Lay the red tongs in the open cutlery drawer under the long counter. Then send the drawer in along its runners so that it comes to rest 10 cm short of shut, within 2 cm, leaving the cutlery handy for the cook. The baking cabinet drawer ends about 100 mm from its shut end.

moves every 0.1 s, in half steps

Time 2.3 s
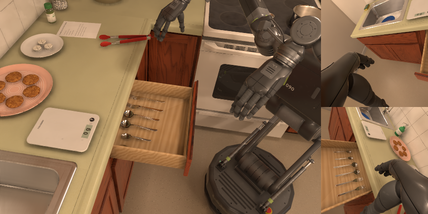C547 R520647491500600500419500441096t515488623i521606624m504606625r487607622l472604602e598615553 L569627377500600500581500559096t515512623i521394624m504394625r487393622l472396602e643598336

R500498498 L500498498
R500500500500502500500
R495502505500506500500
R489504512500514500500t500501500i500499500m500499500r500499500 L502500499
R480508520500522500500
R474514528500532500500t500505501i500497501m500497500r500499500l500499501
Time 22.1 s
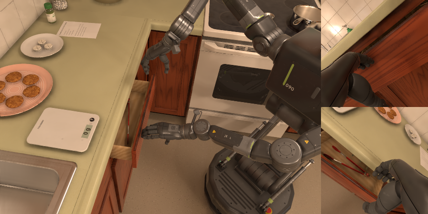C547 R506677466510599499401511507064t515507624i521587625m504587625r488587622l473589609e567604528 L507729418451587508586550487096t515512623i521393624m504393626r488394622l472396602e614680367

L543484492e527520457
L573478488i500501501m500501500
L591470484i500504502m499503500
L586474487500502500500m499503500
L565480490i500502501
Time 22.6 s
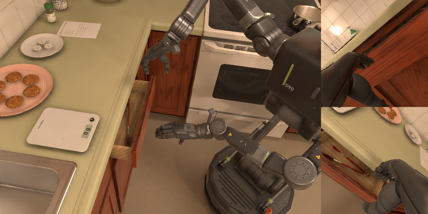C547 R506677465511599499401511507064t515507624i521587625m504587625r488587622l473589609e567604528 L524724415450587508585550486096t515512623i521393624m504393625r488394622l472396602e624684351

L534490496m500501500
L515496500
hold
hold
hold
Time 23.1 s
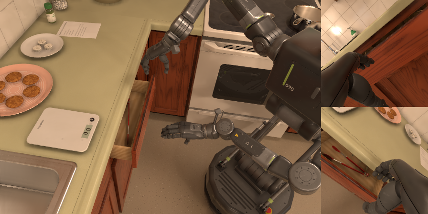C547 R505677466511599499401511507064t515507624i521587625m504587625r488587622l473589609e567604529 L528723415451587508586550486096t515512623i521394624m504393625r488394622l472396602e626684349

hold
hold
hold
hold
hold
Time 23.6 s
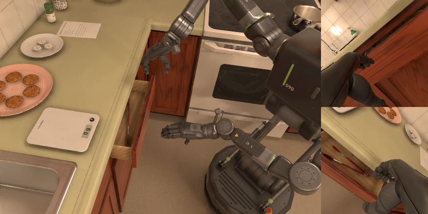C547 R506677466511599499401511507064t515507624i521587625m504587625r488587622l473589609e567604528 L528723415451587508586550486096t515512623i521394624m504393625r488394622l472396602e626684349

hold
hold
hold
hold
hold
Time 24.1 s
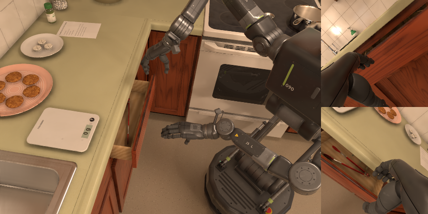C547 R506677466511599499401511507064t515507624i521587625m504587625r488587622l473589609e567604528 L528723415451587508586550486096t515512623i521394624m504393625r488394622l472396602e626684349

hold
hold
hold
hold
hold
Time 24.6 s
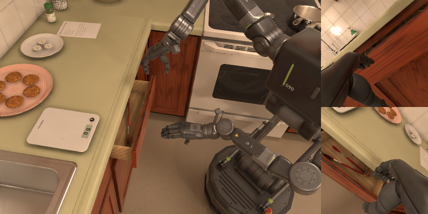C547 R506677466511599499401511507064t515507624i521587625m504587625r488587622l473589609e567604528 L528723415451587508586550486096t515512623i521394624m504393625r488394622l472396602e626684349

done
